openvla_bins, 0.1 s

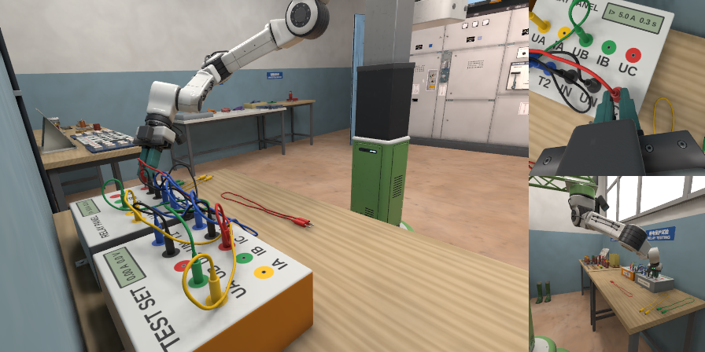R -309 -8 738, -13 96 -25, -94 -4 35, 12. Base. Camera 335, -6 -95 -31

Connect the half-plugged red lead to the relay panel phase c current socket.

128 129 129 128 128 128 0 128 128 128
